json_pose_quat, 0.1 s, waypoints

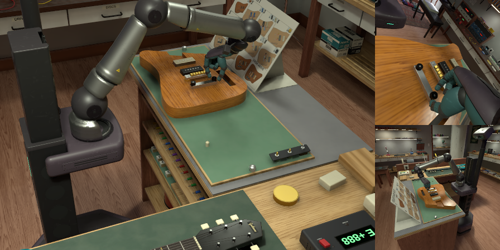R 537 61 944, 0 1 -100, -55 83 1, 13, tips 14 27 124, 15 67 125, 6 43 74, -10 40 66, -22 39 60. Base. Camera -184 -1321 1831, 33 74 -58, 92 -39 2
{"arm": {"position": [0.537, 0.061, 0.944], "rotation": [0.002, -0.290, 0.957, 0.004], "gripper": 0.013, "thumb": [0.014, 0.027, 0.124], "index": [0.015, 0.067, 0.125], "middle": [0.006, 0.043, 0.074], "ring": [-0.010, 0.040, 0.066], "little": [-0.022, 0.039, 0.060]}, "base": [0.000, 0.000, 0.000]}

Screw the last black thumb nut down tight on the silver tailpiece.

{"arm": {"position": [0.537, 0.061, 0.941], "rotation": [-0.006, -0.439, 0.898, 0.003], "gripper": 0.012, "thumb": [0.014, 0.028, 0.124], "index": [0.015, 0.066, 0.125], "middle": [0.006, 0.044, 0.074], "ring": [-0.010, 0.040, 0.065], "little": [-0.021, 0.040, 0.059]}}
